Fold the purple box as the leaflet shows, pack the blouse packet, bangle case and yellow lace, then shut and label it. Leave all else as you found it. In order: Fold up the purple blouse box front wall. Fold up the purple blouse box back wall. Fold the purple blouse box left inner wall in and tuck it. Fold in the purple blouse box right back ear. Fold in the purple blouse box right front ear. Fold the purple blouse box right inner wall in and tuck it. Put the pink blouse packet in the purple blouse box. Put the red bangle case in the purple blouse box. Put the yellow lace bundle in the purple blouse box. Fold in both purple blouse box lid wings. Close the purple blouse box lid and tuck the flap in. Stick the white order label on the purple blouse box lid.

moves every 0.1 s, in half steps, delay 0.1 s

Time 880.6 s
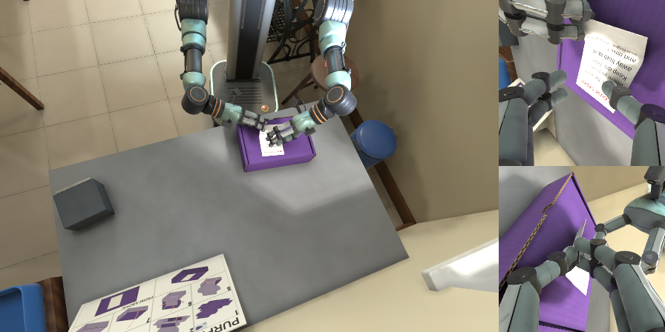C570 R531695354593534485528410467000t500487645i512500646m488498646e472663442 L541694341434571476567571524039t500531647i512475647m488476647e582649434

L499544506
Rt500501500i500500499m500499500 L503536504t500501500
Rt500500499i500501500m500501500 L501522504
R500498500t500498500i500503500m500502500 Lt500513504
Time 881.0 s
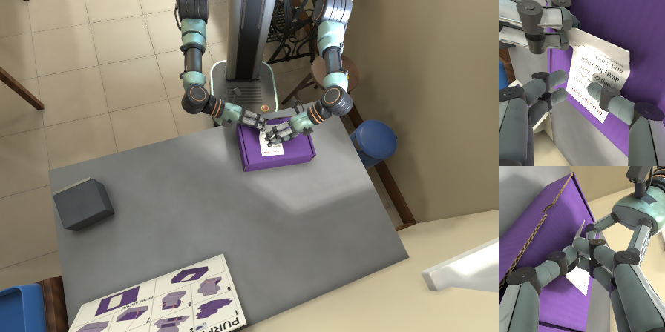C570 R531695354593534485528410467000t500486645i512499645m488499646e472663441 L541699342434570475566571523022t500514641i512475647m488476647e582650436

Rt500497500i500505501m500504500 Lt500516505
Rt500496500i500506501m500505500 Lt500519506
Rt500488500i500518501m500519501 Lt500521506
Rt500486500 Lt500523506
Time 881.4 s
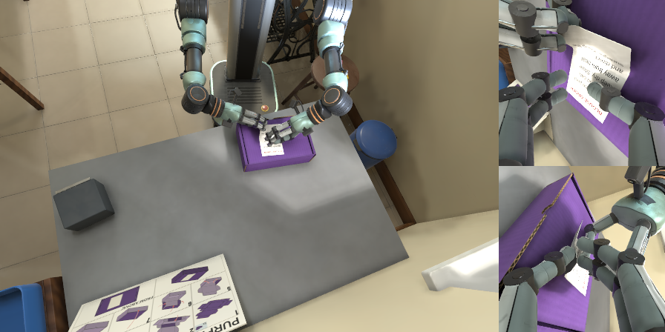C570 R531695354593534485528410467003t500483645i512504646m488502646e472663441 L541699342434571475567571523023t500515642i512475647m488476647e582650436

Rt500486500 Lt500525506
Rt500488500i500507500m500507500 Lt500526506
Lt500527506
Rt500492500m500502500 Lt500528505
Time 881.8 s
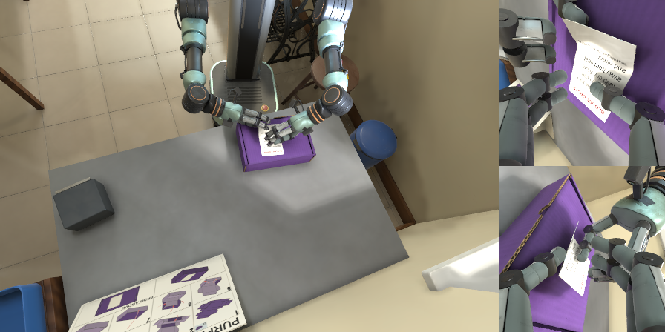C570 R531694354593534485528410467029t500472645i512519646m488518647e472662441 L541698342433570475566571523026t500518643i512475647m488476647e582650436

L501524504t500529505
R496506499t500495501 Lt500530504
R496504499 Lt500531504
R495500497 Lt500532504
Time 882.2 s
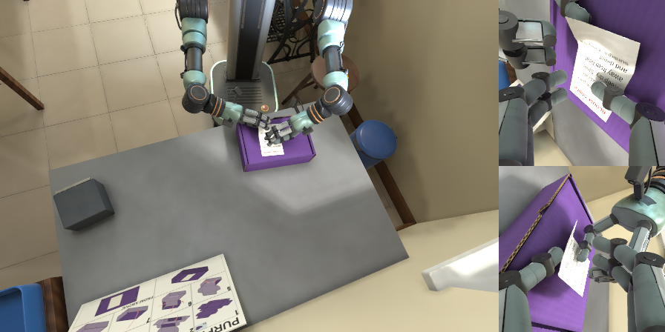C570 R531694354593534485528410467033t500470645i512520646m488520647e472662441 L541698342433570475566571523027t500520644i512475647m488476647e582650436

R497498496t500498501 Lt500533503
R499496496t500500501 Lt500533503
R499496496 Lt500533503
Rt500503500 Lt500533503
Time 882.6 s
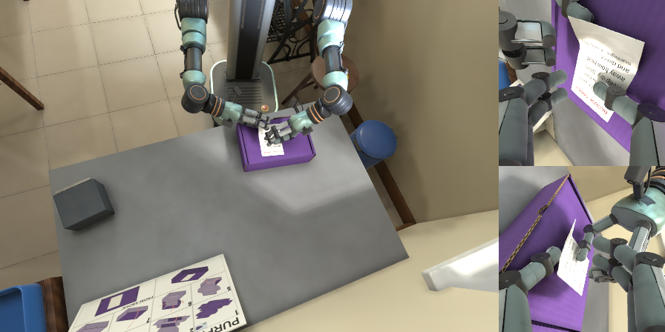C570 R531693354593534485528410467035t500468646i512520646m488520647e472662441 L540697342433570475566571523029t500522644i512475647m488476647e582650435

hold
Rt500504499
Rt500504499 Lt500533503
Rt500504499
